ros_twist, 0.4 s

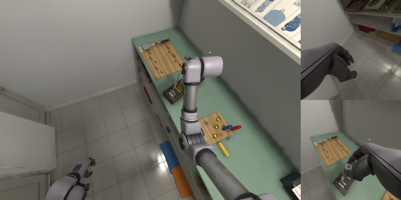R 629 -243 343, 24 36 -90, 77 -64 -6, 8, tips 15 29 124, 22 61 126, 5 44 67, -12 42 59, -27 39 54. L 195 337 73, -21 0 -98, -98 4 21, 26, tips 15 -26 124, 22 -68 126, 5 -68 126, -11 -40 66, -27 -38 59. Base. Camera 222 -7 851, 44 -5 -90, -11 -99 0

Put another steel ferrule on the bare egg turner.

right_twist: {linear: {x: 0.019, y: 0.020, z: -0.005}, angular: {x: -0.01, y: 0.01, z: 0.00}}
right_gripper: {position: 0.000}
right_thumb: {thumb_x: 0.000, thumb_y: 0.000, thumb_z: 0.000}
right_index: {index_x: 0.000, index_y: 0.000, index_z: 0.000}
right_middle: {middle_x: 0.000, middle_y: 0.000, middle_z: 0.000}
right_ring: {ring_x: 0.000, ring_y: 0.000, ring_z: 0.000}
right_little: {little_x: 0.000, little_y: 0.000, little_z: 0.000}
left_twist: {linear: {x: 0.000, y: 0.000, z: 0.000}, angular: {x: 0.00, y: 0.00, z: 0.00}}
left_gripper: {position: 0.027}
left_thumb: {thumb_x: 0.000, thumb_y: 0.000, thumb_z: 0.000}
left_index: {index_x: 0.000, index_y: 0.000, index_z: 0.000}
left_middle: {middle_x: 0.000, middle_y: 0.000, middle_z: 0.000}
left_ring: {ring_x: 0.000, ring_y: 0.000, ring_z: 0.000}
left_little: {little_x: 0.000, little_y: 0.000, little_z: 0.000}
cmd_vel: {linear: {x: 0.000, y: 0.000}, angular: {z: 0.000}}
